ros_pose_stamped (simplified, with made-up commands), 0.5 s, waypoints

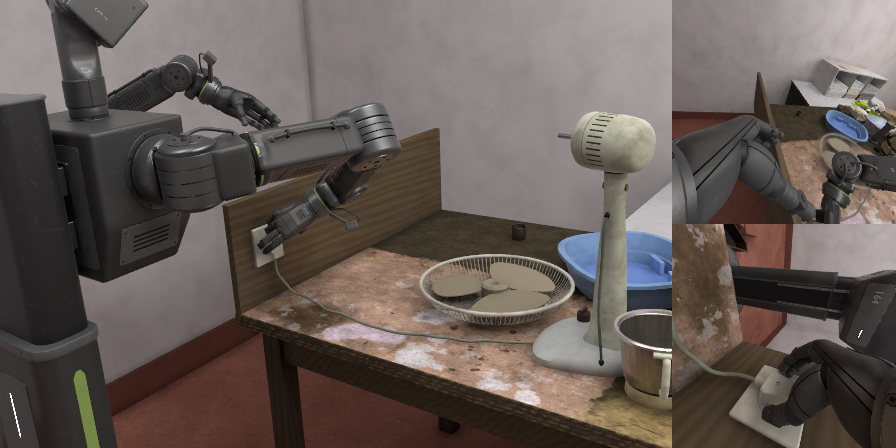R 438 5 135, 1 80 -61, -100 -2 -5, 47, tips 13 9 105, 20 69 106, 5 69 105, -9 34 54, -18 32 48. L 515 87 375, -9 -79 -60, -98 -2 17, 81, tips 13 10 103, 18 -89 104, 3 -89 105, -11 -90 102, -24 -88 86. Camera -593 -1039 646, 73 61 -31, 62 -78 -7
right_pose: {position: {x: 0.4383, y: 0.0054, z: 0.1353}, orientation: {x: -0.648, y: 0.619, z: 0.303, w: 0.324}}
right_gripper: {position: 0.0471}
right_thumb: {thumb_x: 0.0128, thumb_y: 0.0094, thumb_z: 0.1047}
right_index: {index_x: 0.0196, index_y: 0.0691, index_z: 0.1056}
right_middle: {middle_x: 0.0048, middle_y: 0.0690, middle_z: 0.1052}
right_ring: {ring_x: -0.0087, ring_y: 0.0340, ring_z: 0.0542}
right_little: {little_x: -0.0180, little_y: 0.0321, little_z: 0.0480}
left_pose: {position: {x: 0.5146, y: 0.0868, z: 0.3749}, orientation: {x: 0.667, y: -0.598, z: 0.259, w: 0.363}}
left_gripper: {position: 0.0806}
left_thumb: {thumb_x: 0.0126, thumb_y: 0.0103, thumb_z: 0.1033}
left_index: {index_x: 0.0178, index_y: -0.0890, index_z: 0.1043}
left_middle: {middle_x: 0.0033, middle_y: -0.0895, middle_z: 0.1053}
left_ring: {ring_x: -0.0106, ring_y: -0.0901, ring_z: 0.1021}
left_little: {little_x: -0.0237, little_y: -0.0879, little_z: 0.0858}

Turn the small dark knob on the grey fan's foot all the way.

right_pose: {position: {x: 0.4782, y: -0.1437, z: 0.1359}, orientation: {x: -0.440, y: 0.776, z: 0.257, w: 0.373}}
right_gripper: {position: 0.0459}
right_thumb: {thumb_x: 0.0126, thumb_y: 0.0096, thumb_z: 0.1047}
right_index: {index_x: 0.0197, index_y: 0.0688, index_z: 0.1056}
right_middle: {middle_x: 0.0047, middle_y: 0.0690, middle_z: 0.1051}
right_ring: {ring_x: -0.0085, ring_y: 0.0335, ring_z: 0.0556}
right_little: {little_x: -0.0178, little_y: 0.0330, little_z: 0.0501}
left_pose: {position: {x: 0.5146, y: 0.0862, z: 0.3750}, orientation: {x: 0.667, y: -0.598, z: 0.259, w: 0.363}}
